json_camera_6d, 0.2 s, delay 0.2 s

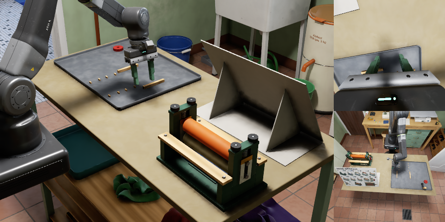R -83 -117 1755, 10 92 38, -84 28 -46, 55. Base. Camera 890, -1 -86 -51
{"arm": {"position": [-0.083, -0.117, 1.755], "rotation": [0.531, 0.274, -0.802, -0.842, 0.283, -0.460], "gripper": 0.055}, "base": [0.000, 0.000, 0.000]}

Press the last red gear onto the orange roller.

{"arm": {"position": [-0.113, -0.164, 1.844], "rotation": [0.514, 0.472, -0.716, -0.858, 0.274, -0.434], "gripper": 0.056}, "base": [0.000, 0.000, 0.001]}
